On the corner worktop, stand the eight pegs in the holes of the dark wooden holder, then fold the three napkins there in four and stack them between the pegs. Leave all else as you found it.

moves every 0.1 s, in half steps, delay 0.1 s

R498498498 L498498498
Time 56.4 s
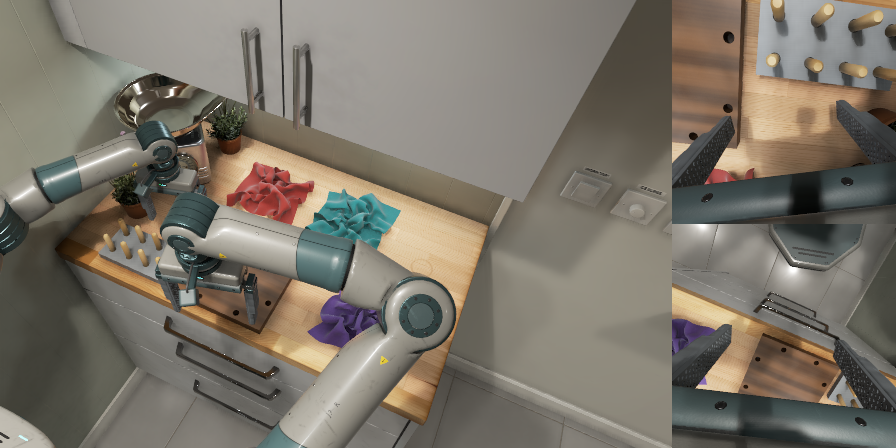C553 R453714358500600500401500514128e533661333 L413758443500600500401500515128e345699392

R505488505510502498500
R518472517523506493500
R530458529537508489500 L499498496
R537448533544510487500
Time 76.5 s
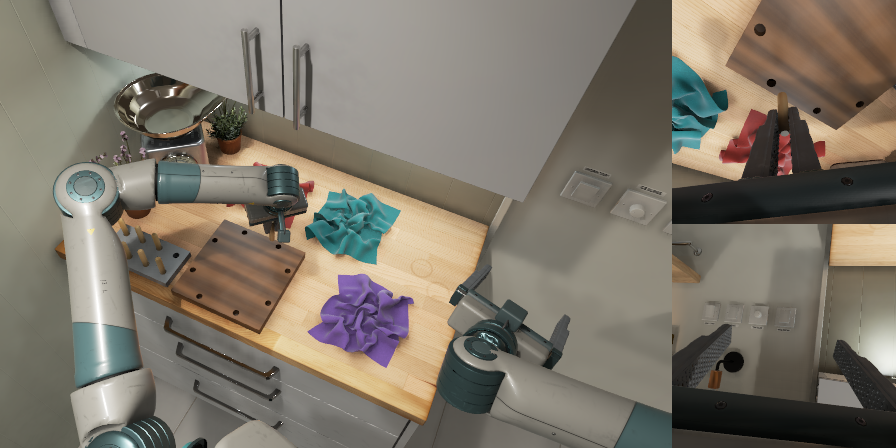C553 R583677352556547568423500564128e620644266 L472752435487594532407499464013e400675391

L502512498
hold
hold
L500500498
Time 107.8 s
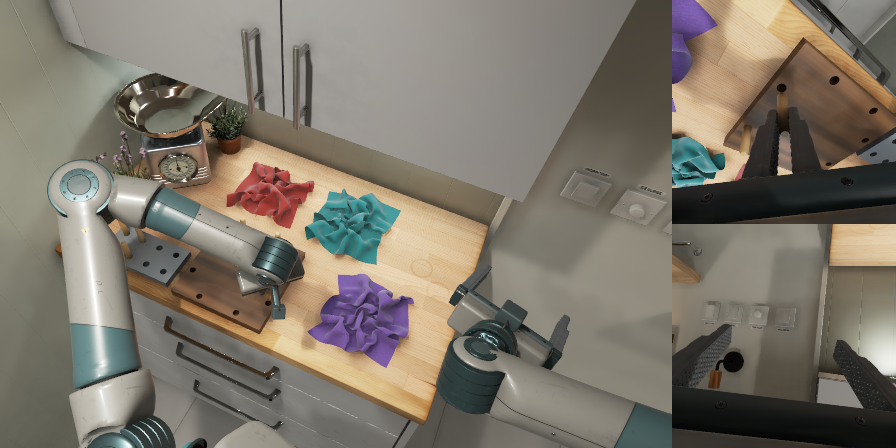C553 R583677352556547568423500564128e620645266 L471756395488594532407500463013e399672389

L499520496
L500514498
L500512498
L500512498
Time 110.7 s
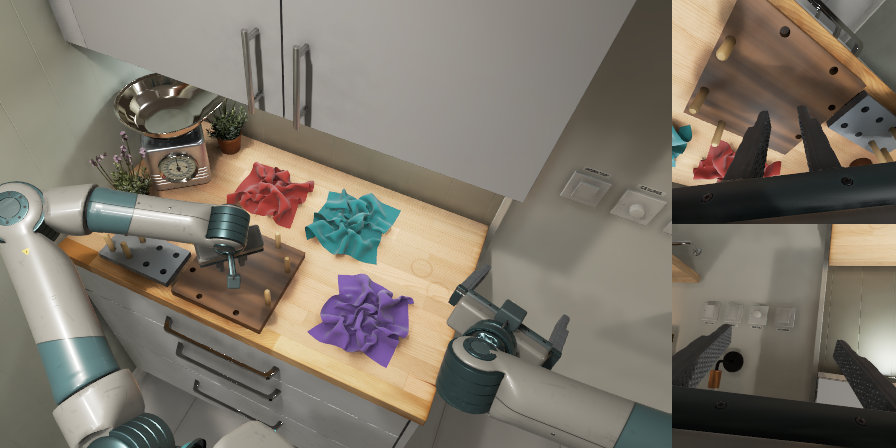C553 R583677352556547568423500564128e620645266 L448747407488594532407501464035e374676379

L370498562e405558439
L370498562
L370498562
L370498562
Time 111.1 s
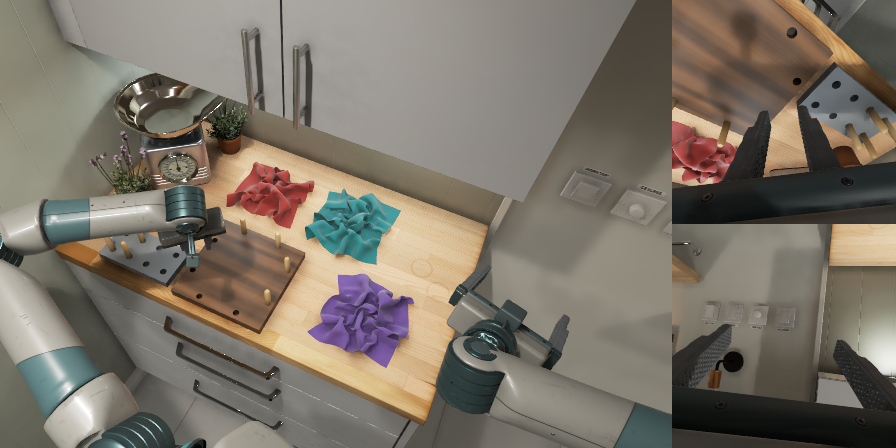C553 R583677352556547568423500564128e620645266 L428747417488594532407501464035e357686369

L372498562
L372498562
L372498562
L377504559
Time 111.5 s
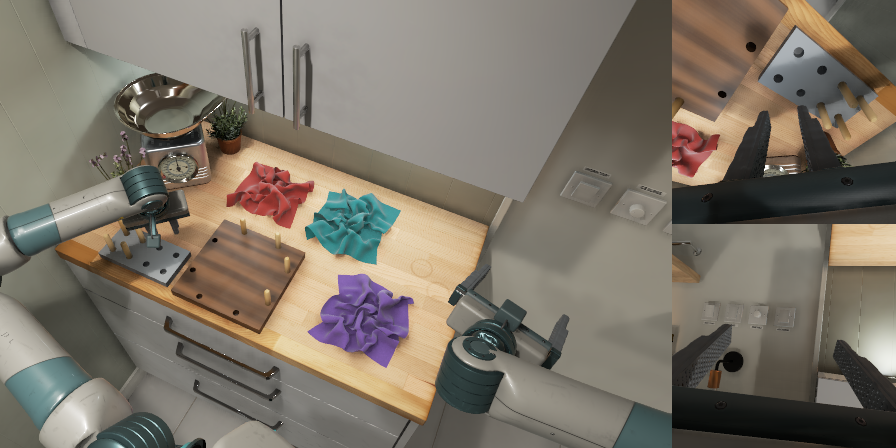C553 R582677352556547568423500564128e620645266 L407747427489594532407501464035e346696360

L388514555
L414536541
L442554528
L470564514
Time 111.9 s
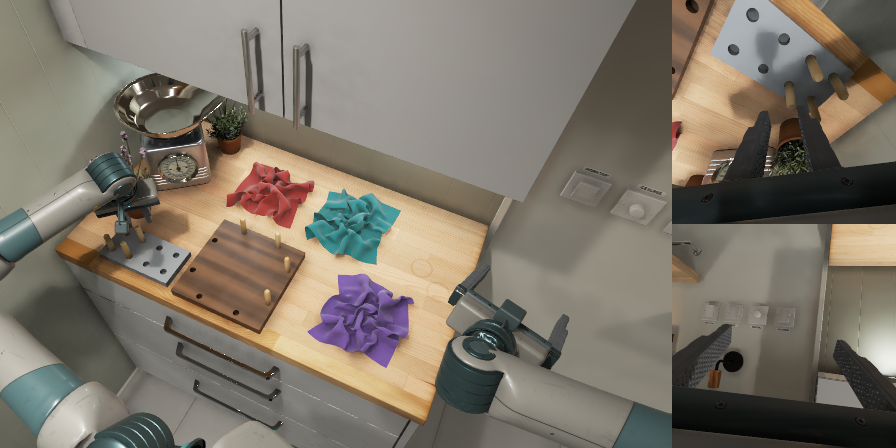C553 R582677352556547568423500564128e620645266 L390750436488594532407500464035e341702354

L489564504
L496558501
L502550498
L502534498
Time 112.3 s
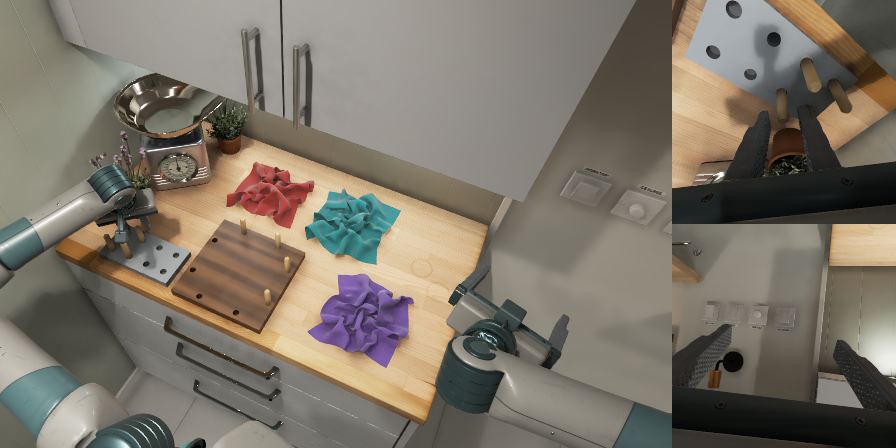C553 R583677352556547568423500564128e620645266 L388761437488594532407500464035e340706353

hold
hold
hold
hold
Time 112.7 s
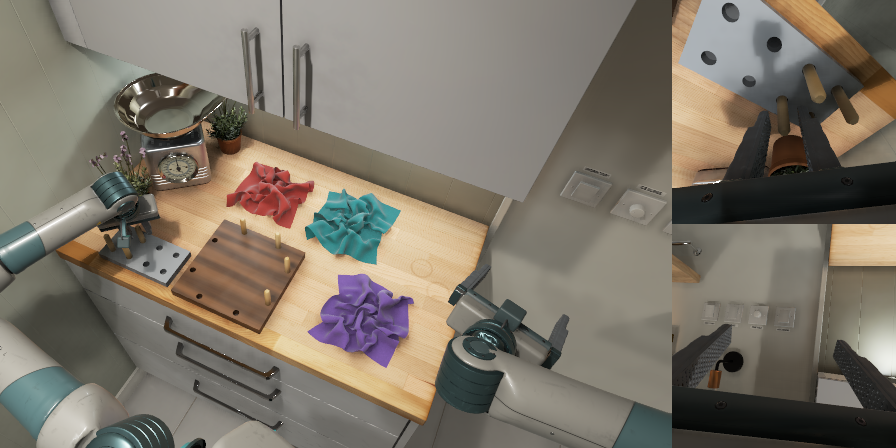C553 R582677352556547568423500564128e620645266 L388764437488594532407500464035e339707352

hold
hold
hold
L502496498
hold
hold
L503496495500500500465
Le505492503
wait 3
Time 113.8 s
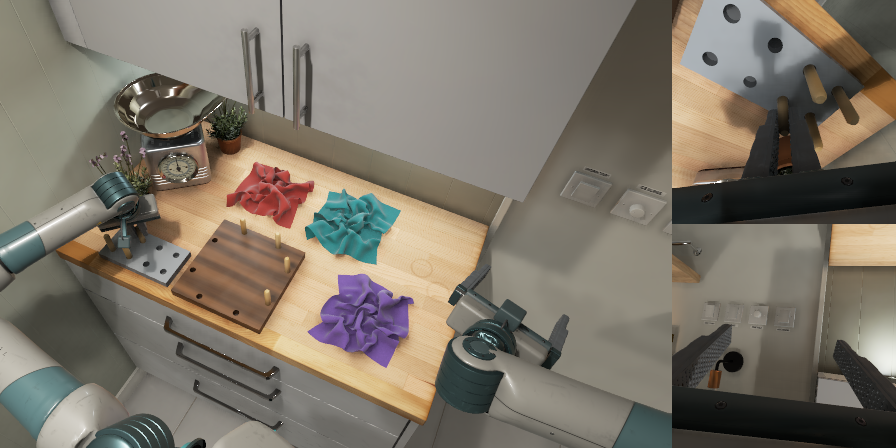C553 R582677352556547568423500564128e620645266 L388764437488594532407500464013e339706352

hold
hold
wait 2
L502482498
L502468498500498500500
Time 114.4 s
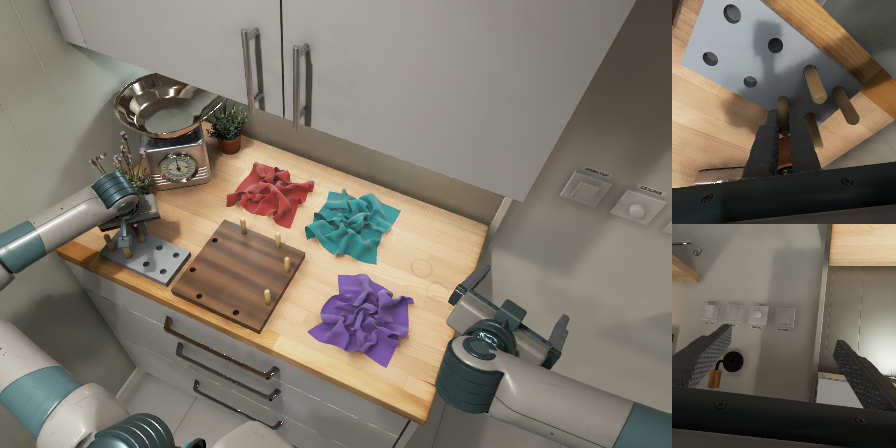C553 R582677352556547568423500564128e620645266 L388764437488594532407500464013e340706352

L502452498
L507442496
L524436497
L551436498
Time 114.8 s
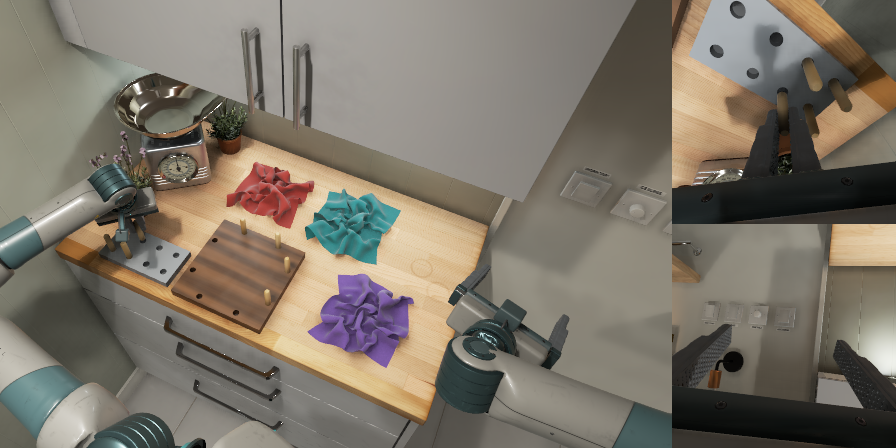C553 R582677352556547568423500564128e620645266 L389757437488594532407500463013e340705353

L582452502e542444549
L607472504
L623488504
L629494503
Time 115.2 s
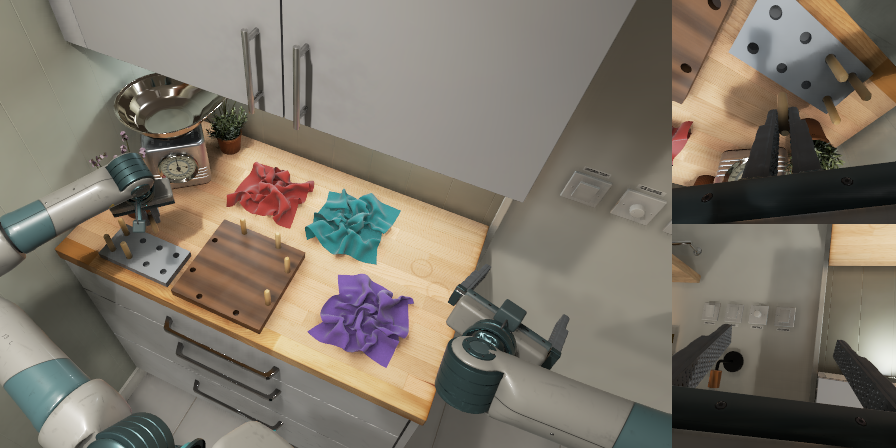C553 R582677352556547568423500564128e620645266 L401750438487594532407500463013e345698359

L631498503
L629498503
L621502503e582456563
L606508502e576462554
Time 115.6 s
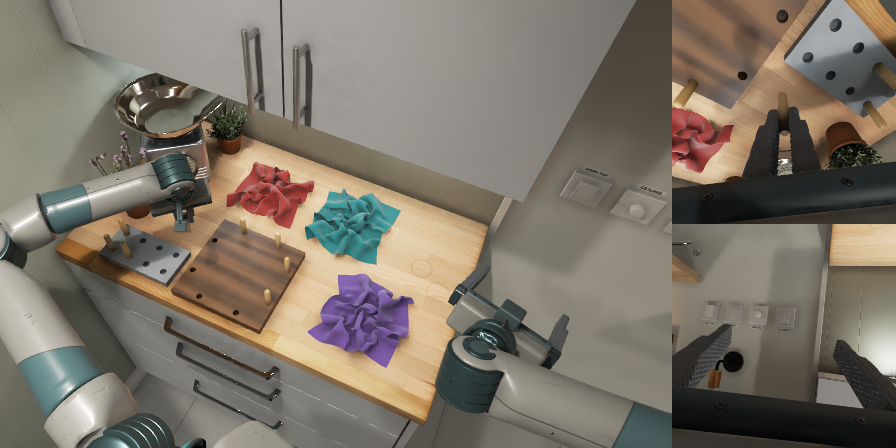C553 R582677352556547568423500564128e620645266 L421750439487594532407499463013e357690370

L575522499
L545530499
L520526498
hold
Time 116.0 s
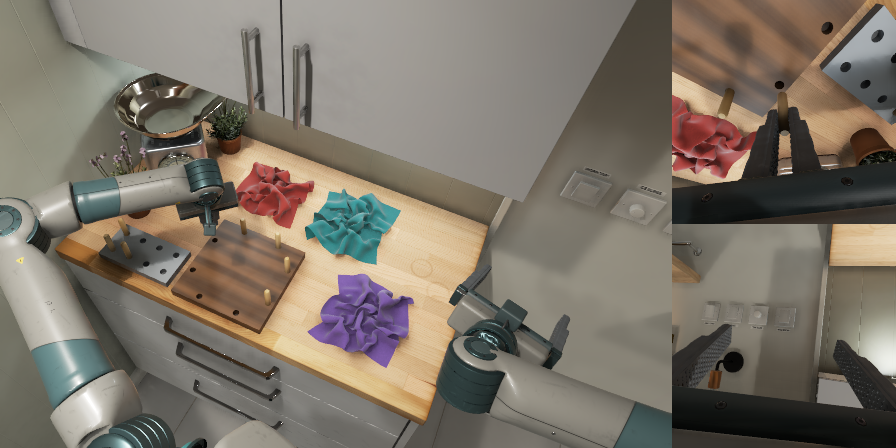C553 R583677352556547568423500564128e620644266 L433754439487594532407500463013e367685377

hold
hold
hold
L500512498
L500522498500502500500
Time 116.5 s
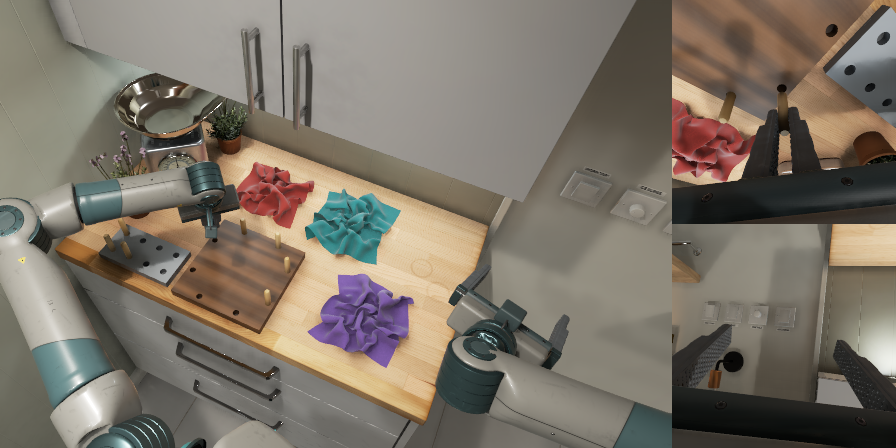C553 R583677352556547568423500564128e620644266 L434755439488594532407500463013e367686378

L500526498
L500520498
L500516498
L502512498
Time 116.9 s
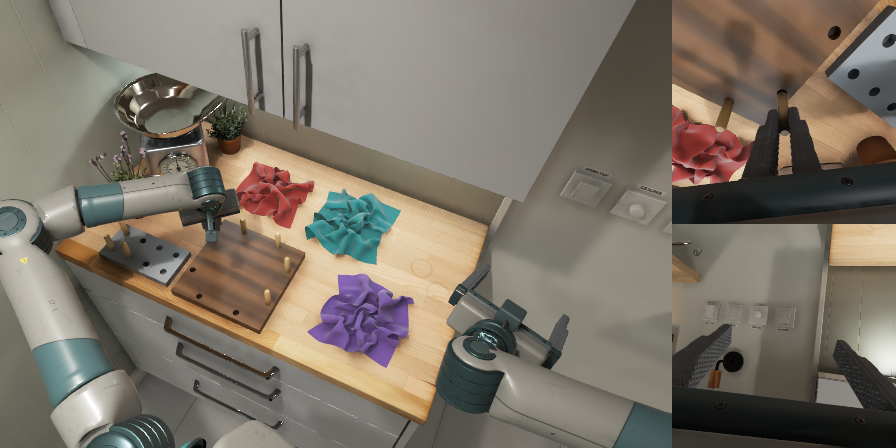C553 R583677352556547568423500564128e620644266 L433759439488594532407500464013e367687378

L502512498
L501512496
L501512496
L500514498
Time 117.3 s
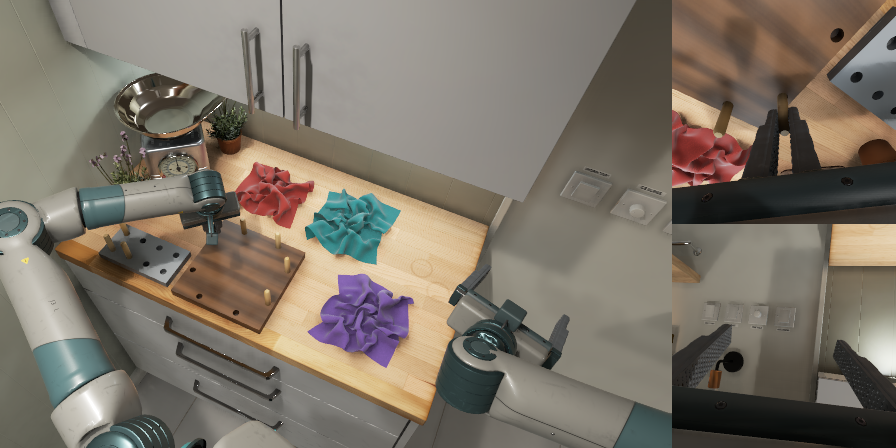C553 R583677352556547568423500564128e620644266 L434762439488594532407500464013e367688378

L500514498
L500514498
hold
hold
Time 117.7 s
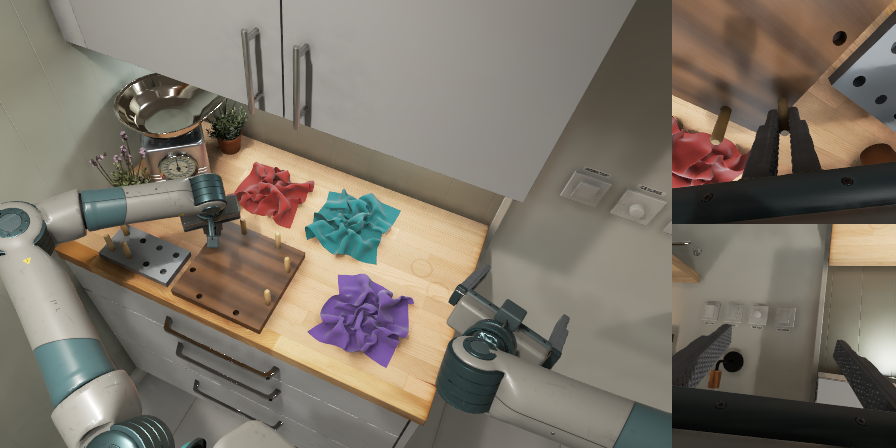C553 R583677352556547568423500564128e620644266 L433764439488594532407500464013e367689378

hold
hold
L502500498500500500522
hold
hold
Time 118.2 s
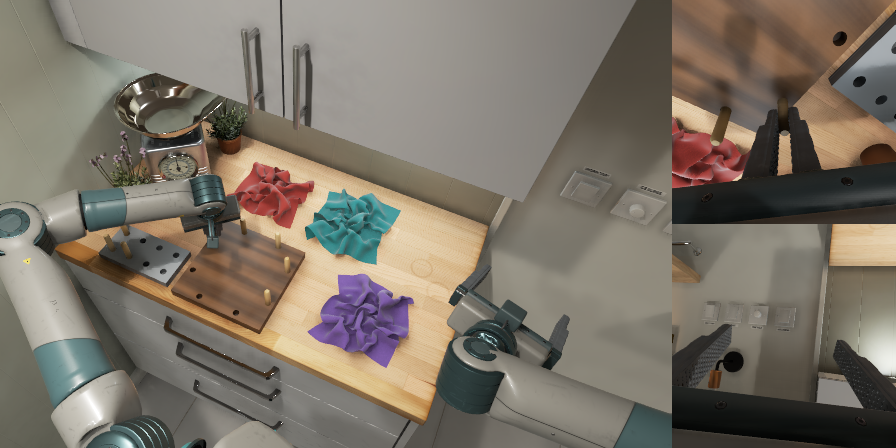C553 R583677352556547568423500564128e620644266 L433764439488594532407500464017e367690379

L500496498
hold
hold
hold
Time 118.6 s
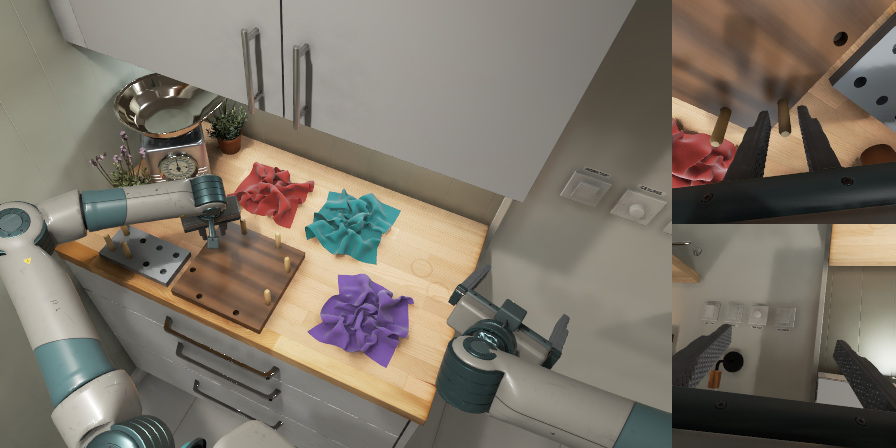C553 R583677352556547568423500564128e620644266 L433765439488594532407500464035e367690379

hold
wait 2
L502478498
L500458498
L495428497
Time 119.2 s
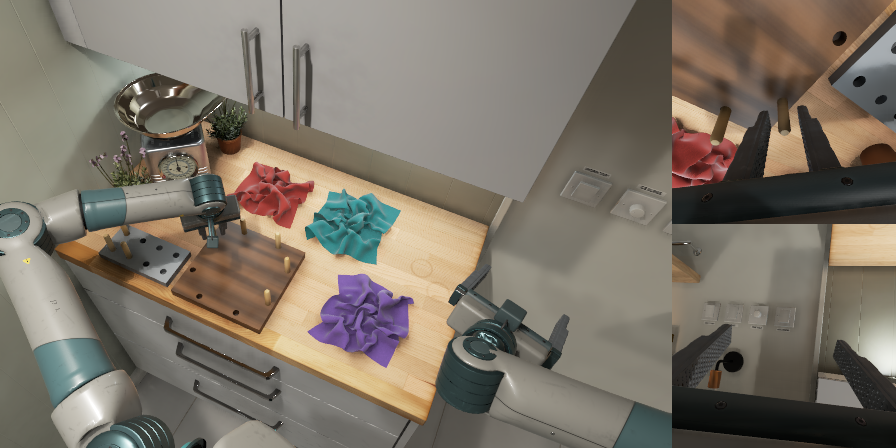C553 R583677352556547568423500564128e620644266 L433763439488594532407500464035e367690378

L484412493e493470485
L456414482e469478467
L424428474
L395454466
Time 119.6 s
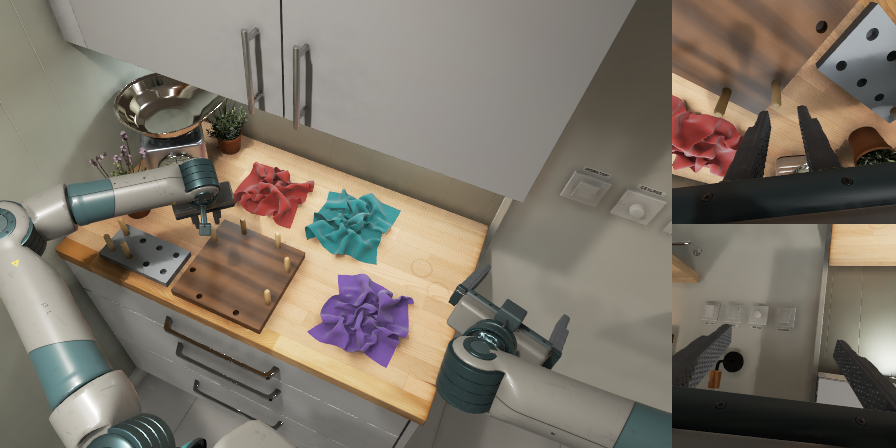C553 R583677352556547568423500564128e620644266 L430751438488594532407500464035e365686376

L379476463
L372490460
L370496460
L370498458
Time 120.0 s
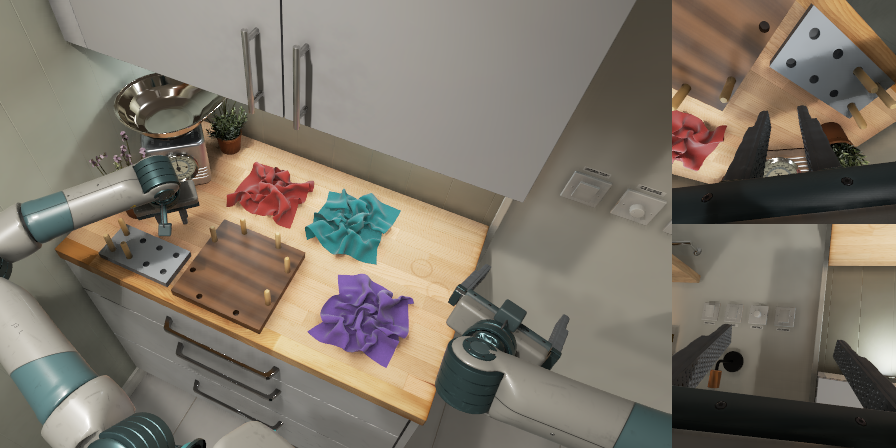C553 R582677352556547568423500564128e620645266 L411747433488594532407501464035e351692365

L371500458
L380510462
L396522467
L424542474
